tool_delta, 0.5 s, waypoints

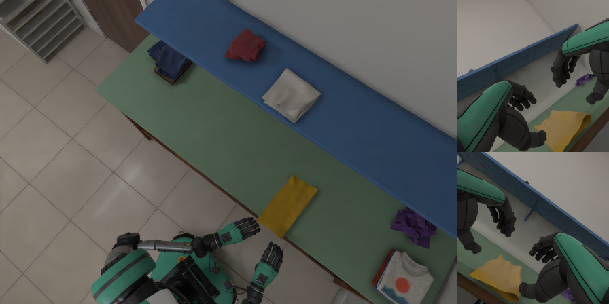R 158 1122 -90, 38 58 72, 27 -82 51, 52, tips 15 13 125, 21 80 125, 4 80 126, -13 81 122, -28 83 110. L 93 1119 -16, 77 57 30, -53 82 -21, 52, tips 15 -13 124, 21 -80 126, 4 -80 125, -12 -80 121, -28 -83 109. Base. Camera 1219, 0 96 27, 100 0 0

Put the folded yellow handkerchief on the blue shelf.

R501500500500500500501t500500500i500500500m500500500r500500500l500500500 L500500500500500500499t500500500i500500500r500501500l500500500 B510410596
